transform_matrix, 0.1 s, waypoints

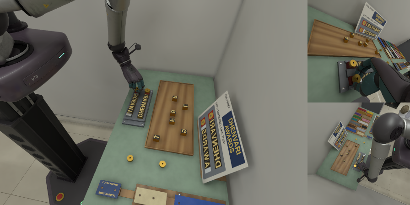R 331 292 50, 1 0 -100, 81 -59 0, 18, tips 14 29 124, 24 62 124, 6 61 125, -10 43 56, -22 41 51. Base. Camera 546 -294 610, -14 67 -73, 98 22 1
matrix: 0.591 0.807 0.008 0.331 0.807 -0.591 0.003 0.292 0.007 0.005 -1.000 0.050; gripper: 0.018; thumb: 0.014 0.029 0.124; index: 0.024 0.062 0.124; middle: 0.006 0.061 0.125; ring: -0.010 0.043 0.056; little: -0.022 0.041 0.051
base: 0.000 0.000 0.000

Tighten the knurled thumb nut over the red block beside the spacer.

matrix: 0.973 0.231 0.007 0.331 0.231 -0.973 -0.005 0.294 0.006 0.007 -1.000 0.051; gripper: 0.003; thumb: 0.020 0.051 0.117; index: 0.023 0.055 0.122; middle: 0.006 0.052 0.121; ring: -0.011 0.043 0.056; little: -0.021 0.041 0.052
